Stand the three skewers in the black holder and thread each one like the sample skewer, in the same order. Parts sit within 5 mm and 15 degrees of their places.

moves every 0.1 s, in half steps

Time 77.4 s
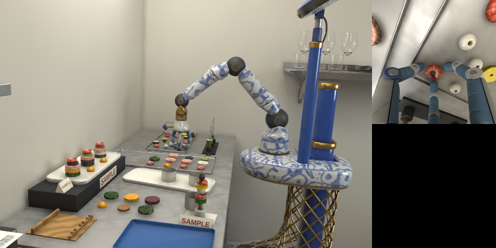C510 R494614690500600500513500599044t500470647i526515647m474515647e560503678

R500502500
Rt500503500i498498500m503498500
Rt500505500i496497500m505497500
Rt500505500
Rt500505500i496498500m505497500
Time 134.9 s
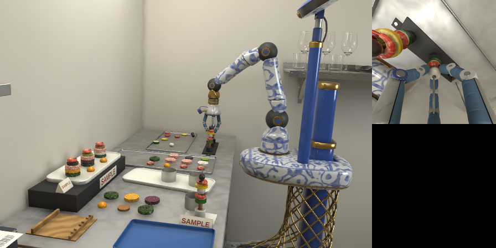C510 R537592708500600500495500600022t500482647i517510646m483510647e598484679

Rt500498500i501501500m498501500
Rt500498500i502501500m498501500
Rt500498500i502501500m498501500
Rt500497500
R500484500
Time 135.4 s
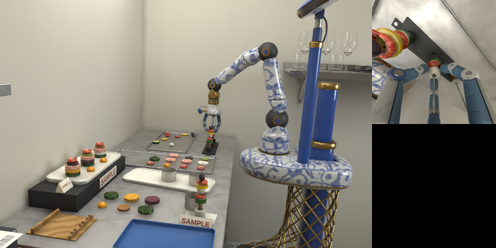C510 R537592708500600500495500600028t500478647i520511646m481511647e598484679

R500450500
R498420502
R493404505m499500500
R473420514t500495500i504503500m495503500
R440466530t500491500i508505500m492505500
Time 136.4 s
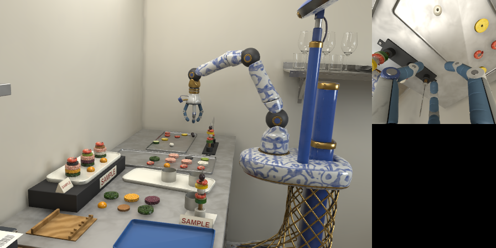C510 R508582722501600499495501600047t500468647i528516646m473516647e578491685

R409548545
R411546545
R411546545
R411546545
R409546545
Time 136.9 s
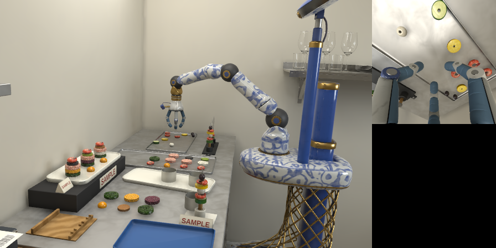C510 R483594735501600499495501600048t500468647i528516646m473516647e555511695

R416544540
R431536534
R453526524
R478514512
R493504503500500502500
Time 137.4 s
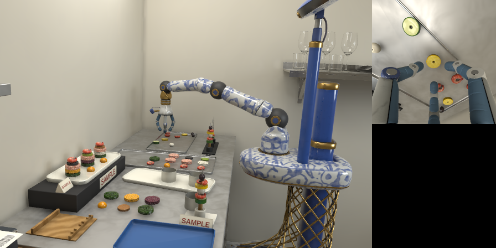C510 R470601741500600499495501600048t500468647i528516646m473516647e543536704

hold
hold
R502526500
R502552500
R500558500
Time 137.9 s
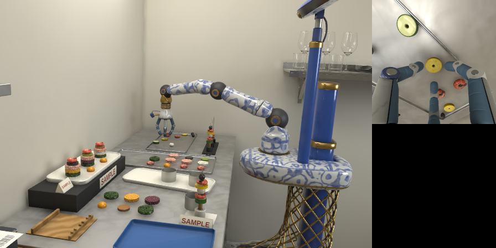C510 R471607741500600499495501600048t500468647i528516646m473516647e542536704

R500548498
R500528498
R500508500
hold
Rt500503500i498499500m502499500
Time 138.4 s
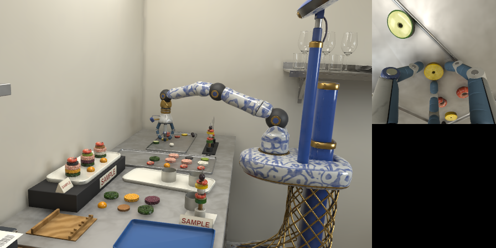C510 R471614741500600499495501600048t500468647i528516646m473516647e542538704

Rt500505500i496498500m504497500
Rt500505500
Rt500505500i496498500m504497500
Rt500505500i496498500m504498500
Rt500505500i496498500m504498500
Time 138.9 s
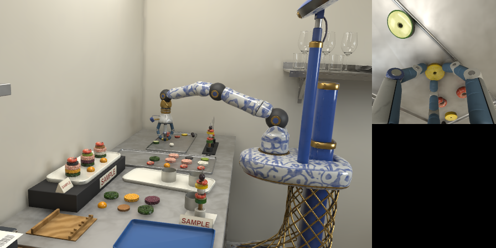C510 R471614741500600499495501600036t500475647i523514646m477513647e542538704

Rt500501500i499499500m501499500
Rt500504498i495496498m506497498
R500496500t500505498i493495497m508496497
R502466498t500507498i492495497m508495497
R509434495t500506498
R531422485
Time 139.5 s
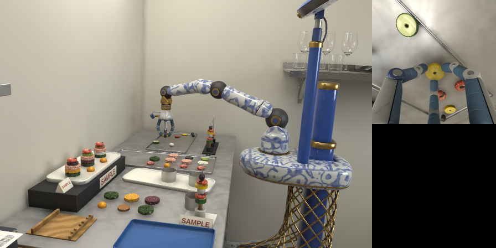C510 R471606741500600499495501600033t500477647i522513646m479512647e543534703

R553424475
R566426469i493497498
R573432466
R575436465
R575436465
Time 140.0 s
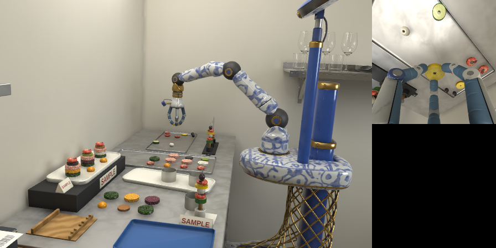C510 R489587732499600500495500600032t500477647i522513647m479512647e559506693

R575436465
R575438465
R578438463
R580440463
R582446462
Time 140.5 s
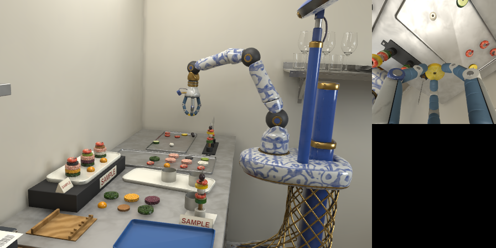C510 R507571723499600500495500600032t500477647i522513647m479512647e581490684

R583454458
R587466455
R587476455
R576486463
R556494471
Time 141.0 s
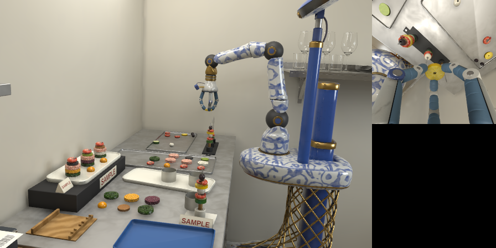C510 R532561710499600500495500600032t500477647i522513647m479512647e606482678

R529498483
hold
R502500500
hold
R500504500
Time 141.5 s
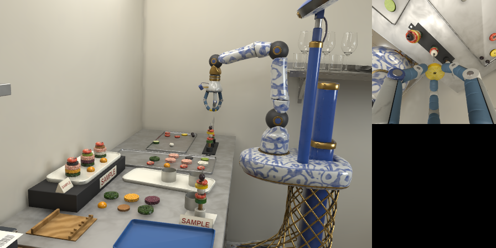C510 R536561708500600500495500600032t500477647i522513647m479512647e610482677

R500526500
R502550498
R502552498
R500546500
R500546500
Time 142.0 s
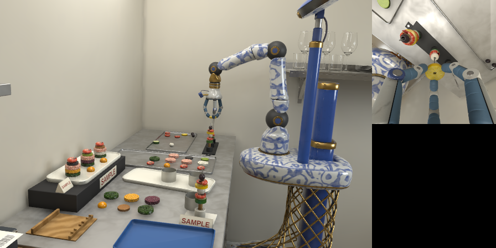C510 R537572708500600500495500600032t500477647i522513647m479512647e607482677

R500550500
R500560500
R500564500t500504499i495497498m506496498
R502544500t500501499i498499499m502499499
R502516500t500499500i501500500m499500500
